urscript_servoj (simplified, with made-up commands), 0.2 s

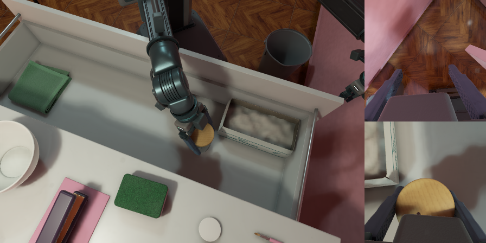R joints 12 96 108 19 -72 -49, 729 -237 78, 36 24 -90, 55 -83 0, 73. L joints 4 157 185 0 -90 -4, 791 221 54, 0 0 -100, 0 -100 0, 80. Torso joints 440. Camera 876 -373 707, -33 15 -93, 41 91 0
right: servoj([0.2083, 0.096, 0.108, 0.3343, -1.2590, -0.8497])
right: rq_move(22)
left: servoj([0.0695, 0.157, 0.185, -0.0002, -1.5713, -0.0693])
left: rq_move(0)
set_torso([0.440])

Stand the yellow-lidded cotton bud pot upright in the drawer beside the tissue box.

right: servoj([0.2180, 0.074, 0.086, 0.3351, -1.2713, -0.8795])
right: rq_move(29)
